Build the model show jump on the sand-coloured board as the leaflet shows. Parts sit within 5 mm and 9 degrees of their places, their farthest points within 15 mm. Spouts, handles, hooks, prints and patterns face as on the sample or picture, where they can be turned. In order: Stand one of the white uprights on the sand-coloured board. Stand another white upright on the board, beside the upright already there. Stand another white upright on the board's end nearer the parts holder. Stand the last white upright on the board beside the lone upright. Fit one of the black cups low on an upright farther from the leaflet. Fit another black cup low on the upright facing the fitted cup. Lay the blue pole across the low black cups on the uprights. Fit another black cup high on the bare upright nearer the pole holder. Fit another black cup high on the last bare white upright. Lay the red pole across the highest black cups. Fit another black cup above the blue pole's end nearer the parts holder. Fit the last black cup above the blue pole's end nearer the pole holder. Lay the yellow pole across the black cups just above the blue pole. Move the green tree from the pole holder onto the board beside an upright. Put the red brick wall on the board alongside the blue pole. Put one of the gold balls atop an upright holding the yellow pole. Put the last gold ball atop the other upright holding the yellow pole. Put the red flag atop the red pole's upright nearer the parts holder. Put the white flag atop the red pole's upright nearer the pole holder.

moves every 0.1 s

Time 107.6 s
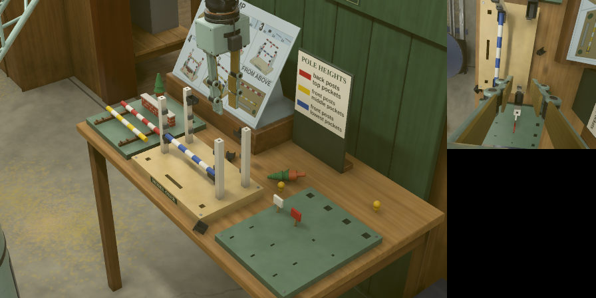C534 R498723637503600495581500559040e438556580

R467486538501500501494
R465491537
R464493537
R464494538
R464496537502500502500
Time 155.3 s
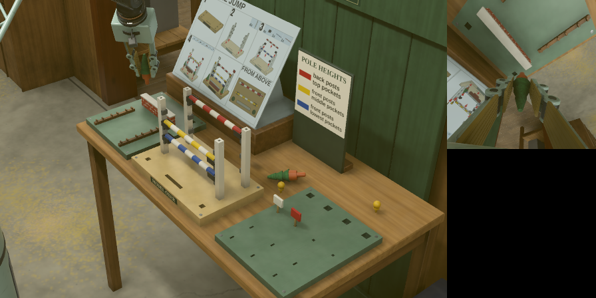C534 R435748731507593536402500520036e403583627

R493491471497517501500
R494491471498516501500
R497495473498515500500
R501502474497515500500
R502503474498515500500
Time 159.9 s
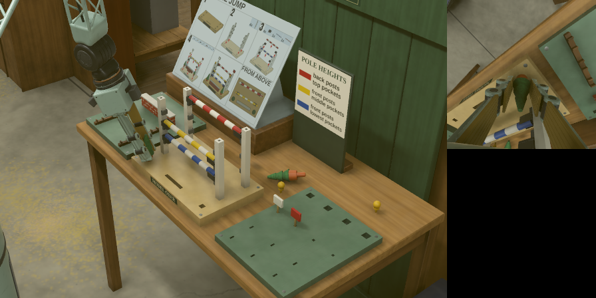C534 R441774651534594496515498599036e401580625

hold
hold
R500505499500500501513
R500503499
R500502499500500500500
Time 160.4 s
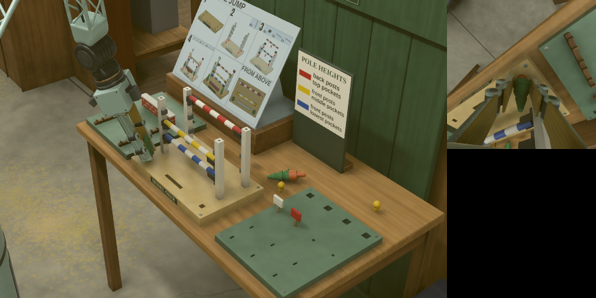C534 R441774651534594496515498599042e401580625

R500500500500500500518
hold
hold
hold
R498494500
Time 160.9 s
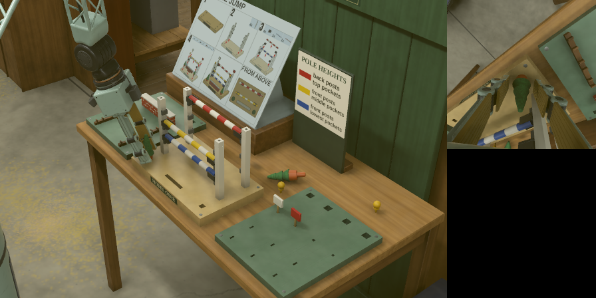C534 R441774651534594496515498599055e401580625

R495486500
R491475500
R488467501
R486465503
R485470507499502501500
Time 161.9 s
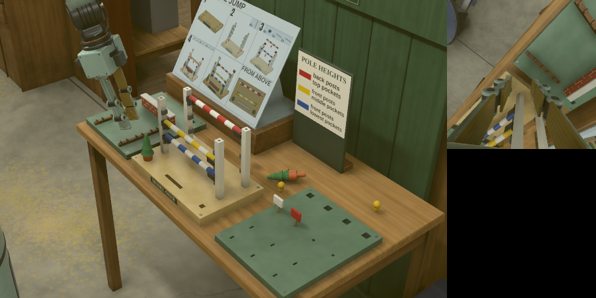C534 R427755670526596491535499594044e390569621

R508505546503515508500
R515505546504516508500
R518505546505516507500
R520505546506516506500
R521505546507516506500
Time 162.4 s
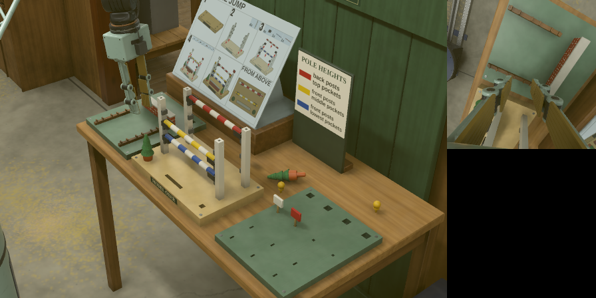C534 R435758695510599491562501579044e400584628

R521505545507516506500
R520505543507515505500
R517505538507513504500
R515503530506511503500
R511502520505508501500
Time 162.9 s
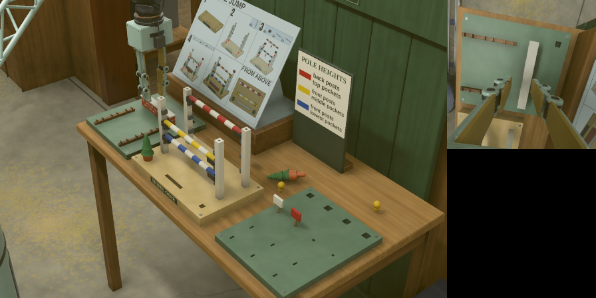C534 R444759715500600497579502561044e409598633

R507502512504504500500
R503501505503502500500
hold
hold
R501500500
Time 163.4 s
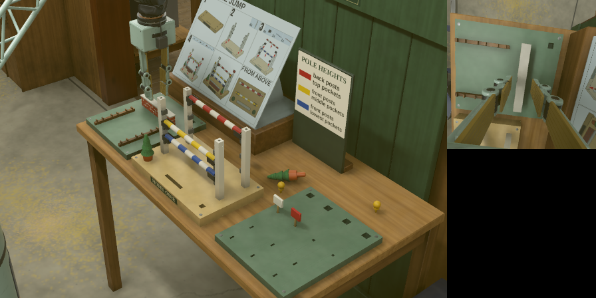C534 R445760717499600500581501559044e411600633

hold
hold
R500504499
R500510499
R500518500
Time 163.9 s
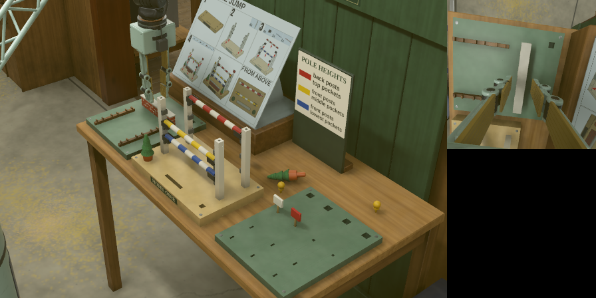C534 R445763717499600500581501559044e411601634

R500523500
R500523500
R500518500
R500511500
R500509500
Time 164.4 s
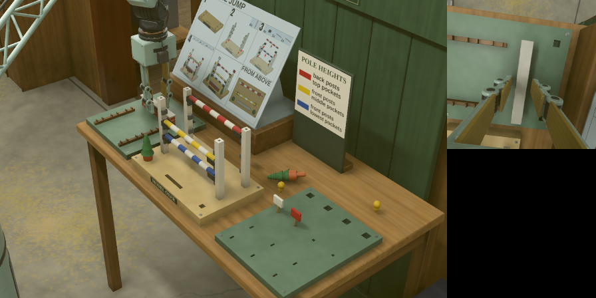C534 R445772717499600500581501559044e412608636

R500505500
hold
hold
R500500500500500500460
R500500500500500500460
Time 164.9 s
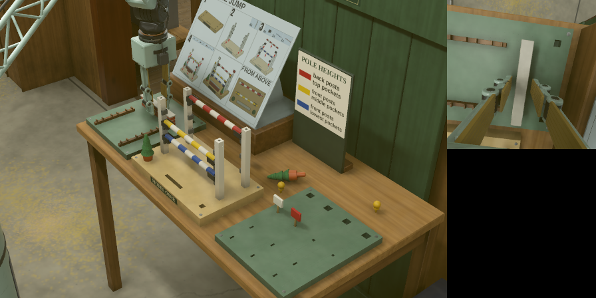C534 R445773717499600500581501559042e412609637

R500500500500500500460
R500500500500500500463
hold
hold
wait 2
R500494500
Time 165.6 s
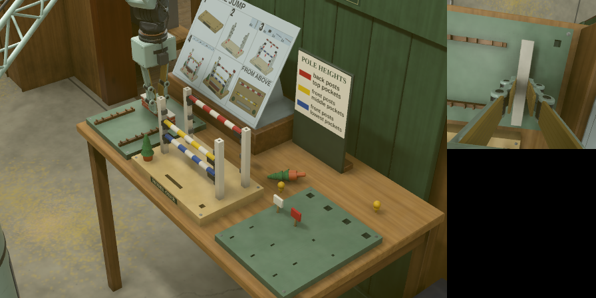C534 R445773717500600500581501559022e412609637

R500488500
R500481500
R499478498
R496474488
R491472476
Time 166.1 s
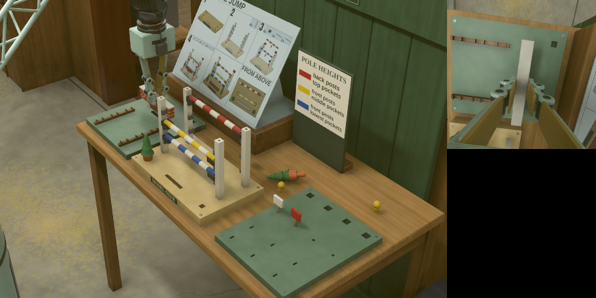C534 R444763715500600500581500559022e411600633

R486472465
R483472459
R482472456
R483472455
R484474455
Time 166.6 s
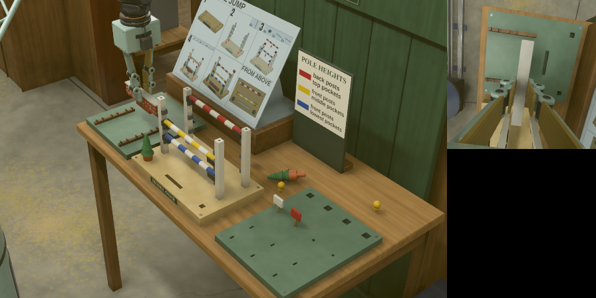C534 R435748693501600502581498559022e405574619

R485475453
R490480451
R495484448498500501500
R500489447
R503492446
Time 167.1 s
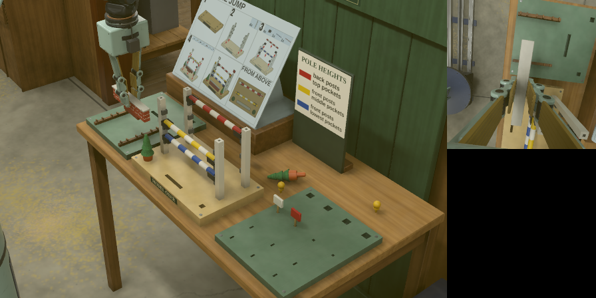C534 R430738666501600503581498559022e403555603

R507496446
R509498445
R510499446498500501500
R511501447
R516505449
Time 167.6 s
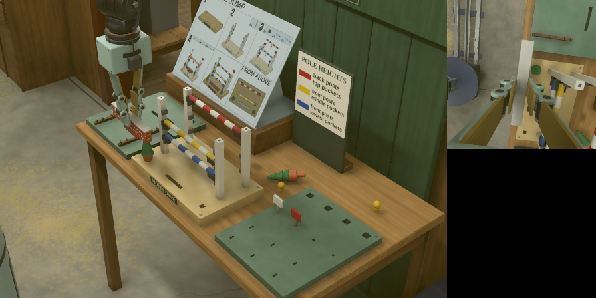C534 R435737636499600503581499559022e409546589

R522510454
R531519467
R538527481
R542533495
R542534504
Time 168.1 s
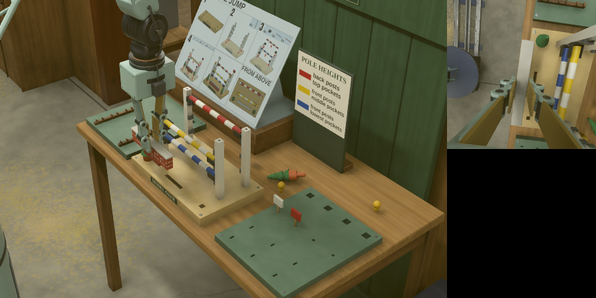C534 R451748621497600501581501559022e427553586

R534533507
R524530506
R513524503
R505518501
R501510501501500499500
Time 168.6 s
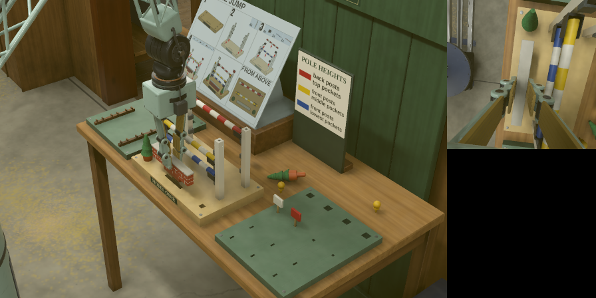C534 R462762623499600501581501559022e438566592

hold
hold
R501503500
R501506500499500500500
R500507500
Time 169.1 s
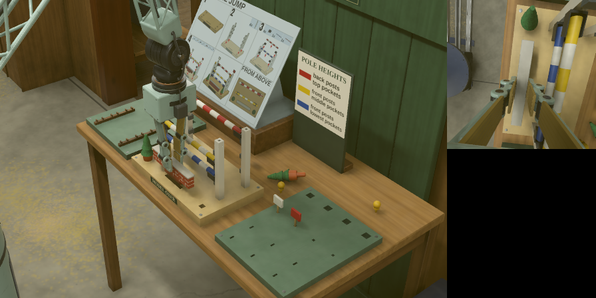C534 R463764623499600501581501559022e439568593

R500507500499500499500
R500506500
R500505500
R500504500
R500503500
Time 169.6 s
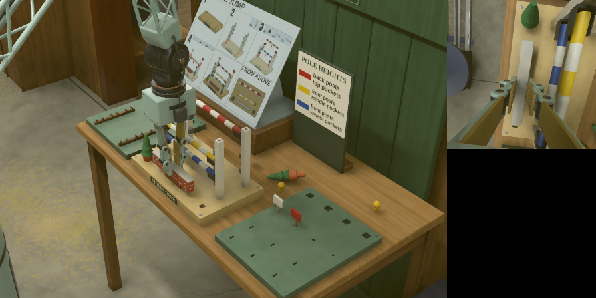C534 R462767623500600500581500559022e439570595

R500502500
R500501500
hold
hold
R500502500
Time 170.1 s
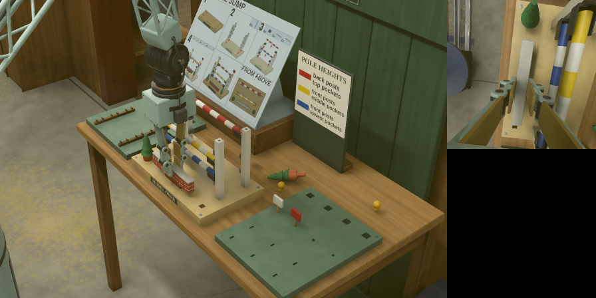C534 R462768623500600500581500559022e440571596

R500505500
R500507500
R500508500
R500507500
R500506500
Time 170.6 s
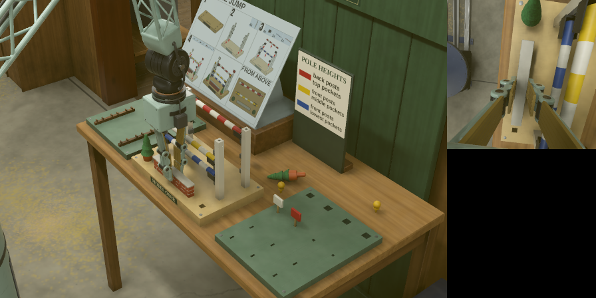C534 R462772623500600500581501559022e441574597

hold
hold
R501502500500500500512
R501500500500500500518
hold
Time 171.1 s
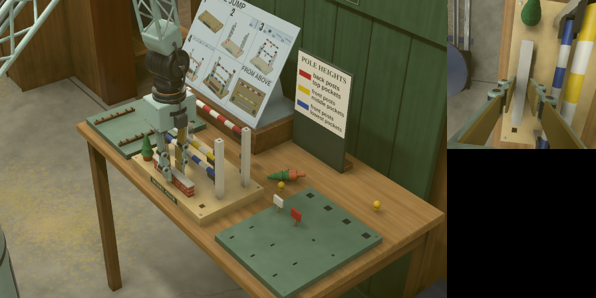C534 R463772623499600500581501559036e441574597

hold
hold
hold
hold
R500494500
R500485500
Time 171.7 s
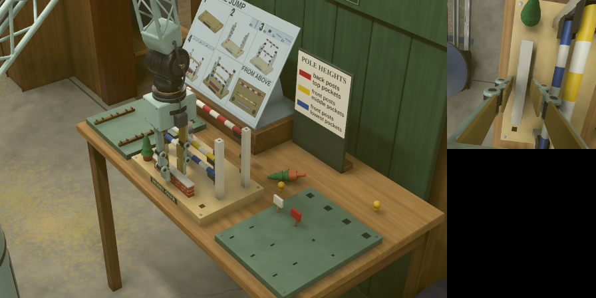C534 R463770623500600500581500559040e441573597

R500472499
R501462497500499500500
R504456492500498501500
R509454487499497501513
R517457488497495500500
